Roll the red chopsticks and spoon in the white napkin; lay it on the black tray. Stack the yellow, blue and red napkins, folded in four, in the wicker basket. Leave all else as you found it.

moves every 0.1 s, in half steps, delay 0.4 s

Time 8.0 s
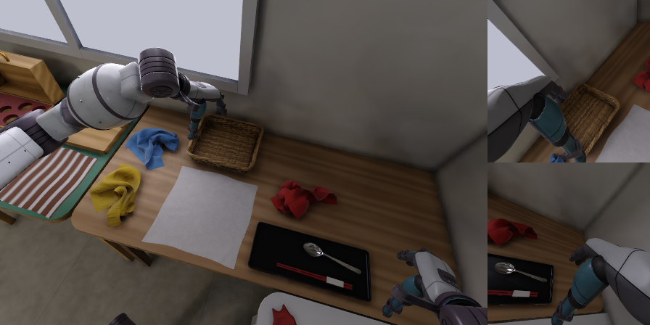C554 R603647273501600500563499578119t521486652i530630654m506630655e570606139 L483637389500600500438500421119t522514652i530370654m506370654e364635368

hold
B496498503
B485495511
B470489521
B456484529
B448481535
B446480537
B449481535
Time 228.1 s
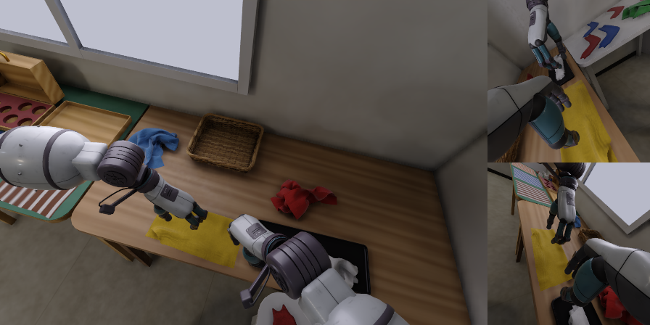C554 R513660297501600500452500588031t521532653i530584655m506584655e580591176 L467673321499600499402499522059t521482653i530402654m505402655e329612330

L507546496500500500500
L498528501
L498510501
hold
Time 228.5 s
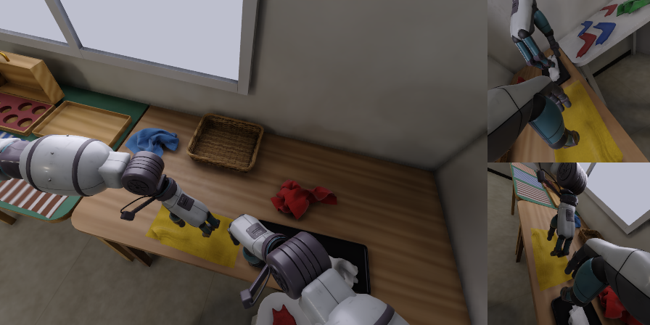C554 R513660297501600500452500588031t521532653i530584655m506584655e580591176 L475682318499600500404499527059t521482653i530402654m505402655e339617331

hold
L500500500
L500504500
L500506500
L500508500
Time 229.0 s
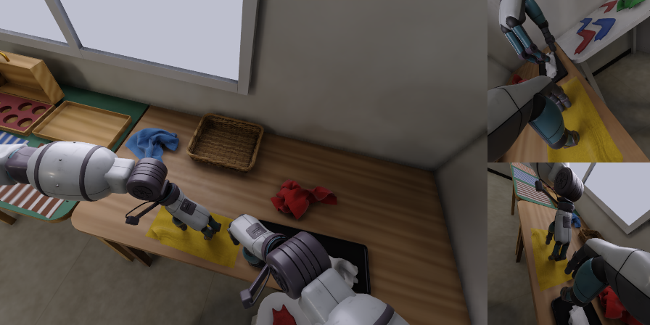C554 R513660297501600500452500588031t521532653i530584655m506584655e580591176 L476687318499600500404499527059t521482653i530402654m505402655e340620330

L500508500
L500508500
L500506500
L500508500
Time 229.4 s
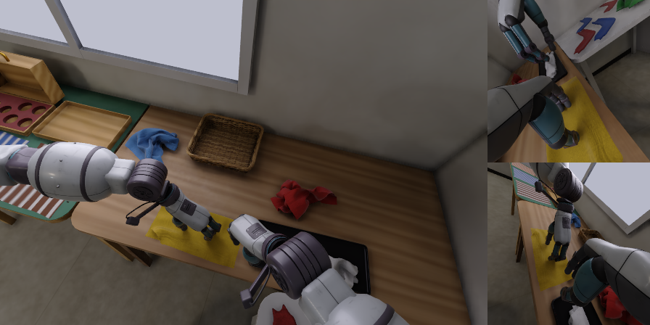C554 R513660297501600500452500588031t521532653i530584655m506584655e580591176 L476688318499600500404499527059t521482653i530402654m505402655e340621330

hold
Lm500499500
Li500498500
Lm501498500
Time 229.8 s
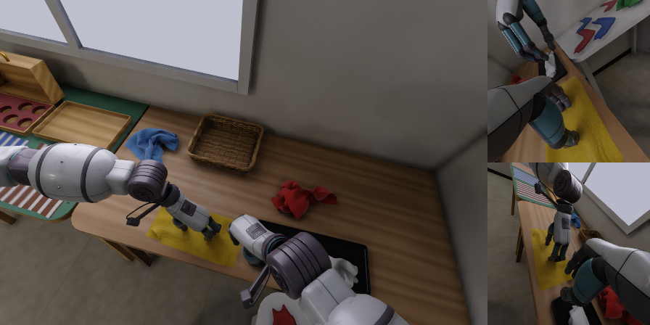C554 R513660297501600500452500588031t521532653i530584655m506584655e580591176 L476689318500600500404500527059t521482653i530403654m505403654e340621330

Li500498501
Li500498501
Lm500498501
Li500497501m500500501
L498508501500500500500
Lm499500500
L498508501500500500500i500497500m499500500
L500508500
hold
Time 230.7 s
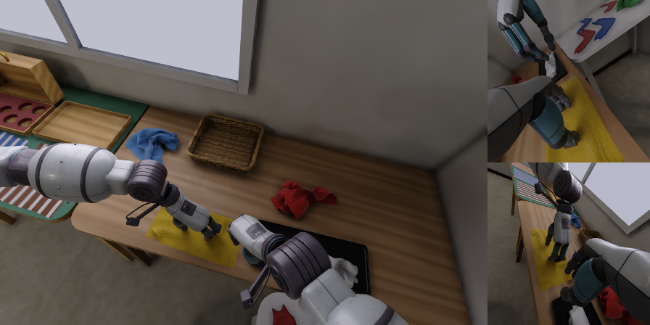C554 R513660297501600500452500588031t521532653i530584655m506584655e580591176 L476689318500600500404500527060t521482653i530403655m506402655e340621330

hold
hold
Lt500497501i500502500m500503500
Lt500495501i500505500m500505500
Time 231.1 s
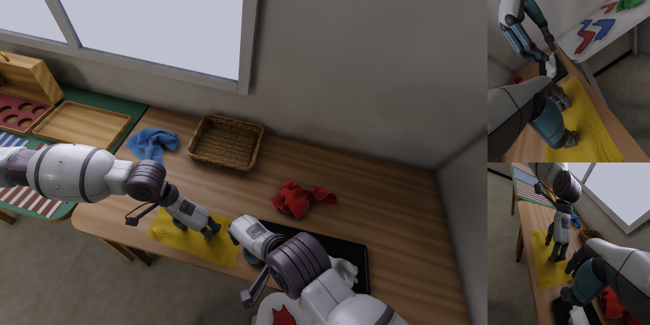C554 R513660297501600500452500588031t521532653i530584655m506584655e580591176 L476689318501600500404501527060t521482653i530402655m505402655e339622330

Lt500495500m500505500
Lt500495500i500506500m500505500
Lt500495500i500506500m500505500
Lt500495500i500506500m500505500
Li500507500m500505500
Lt500494500i500507500m500505500
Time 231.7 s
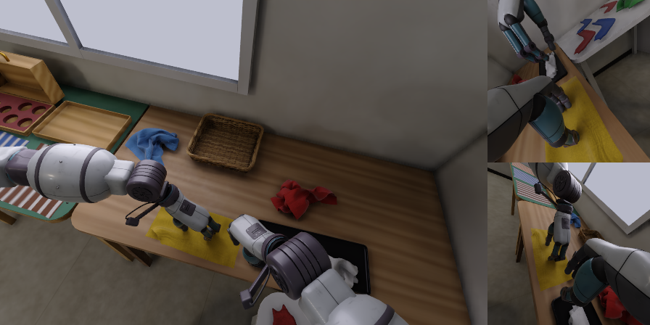C554 R513660297501600500452500588031t521532653i530584655m506584655e580591176 L476689318501600500404501527055t521481654i530405655m506406655e339621330

Li500507500m500505500
Lt501494500i500508500m500505500
Lt501494500i500508500m500505500
Lt501493500i500508500m500505500
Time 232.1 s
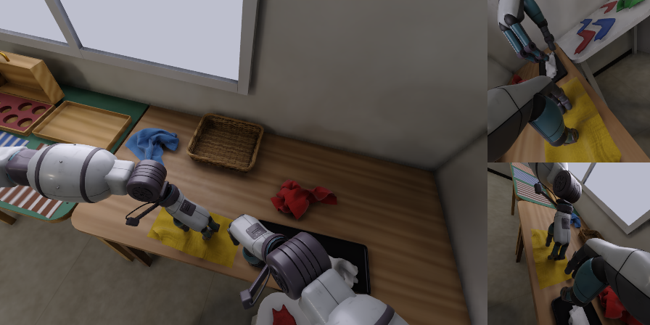C554 R513660297501600500452500588031t521532653i530584655m506584655e580591176 L476689318501600500404501527045t521477654i530410655m506412655e339622330

Lt500493499i500508499m500505499
Lt500493499i500508499m500506500
Lt500494499i500508499m500505500
Lm500505500
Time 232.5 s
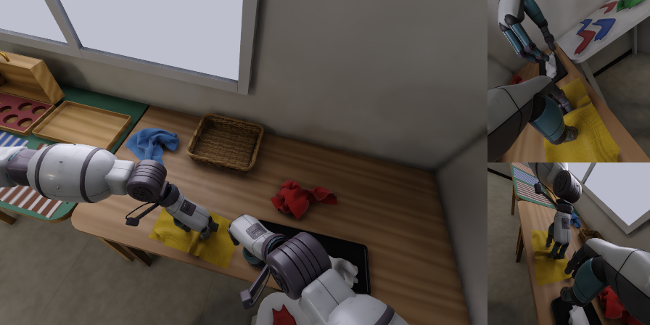C554 R513660297501600500452500588031t521532653i530584655m506584655e580591176 L476688318501600500404501527033t521472654i530418655m506418655e339622330

Lt500496500i500506500m500505500
Lt500496500i500505500m500505500
Lt500496500i500505500m500505500
Lt500496500i500506500m500505500
